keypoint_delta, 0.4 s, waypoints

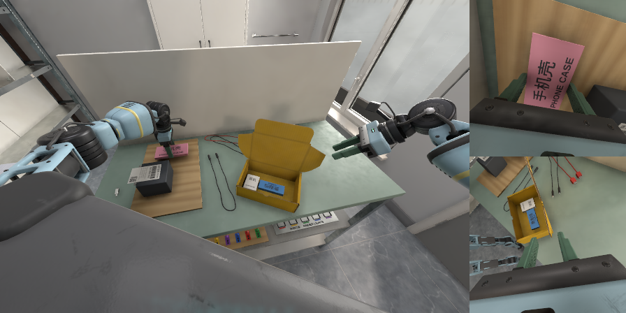R 340 358 375, -59 77 25, 46 6 89, 39. L -313 529 569, -1 100 -1, 20 -1 -98, 79. Base. Camera 1425, 0 71 70, 100 0 0

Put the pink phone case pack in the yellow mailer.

R500500500 L518418493489500502510501496 B500500500
